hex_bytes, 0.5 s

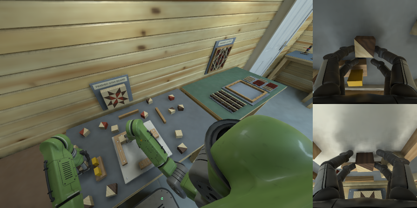R -152 668 362, -20 93 32, -87 -1 -50, 53, tips 18 -35 147, 18 35 146, -18 30 145, -18 -30 145. L -414 677 189, 0 100 0, -50 0 86, 41, tips 18 28 147, 18 -29 147, -18 -23 146, -18 24 146. Base. Camera 712, 0 70 72, 100 0 0

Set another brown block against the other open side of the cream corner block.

7EE8287944A77FC96493180080080080080080080083680E8007CA8147EF8016B5800800800CC780079F7E78008657E88008587DE8007A17E5800800800
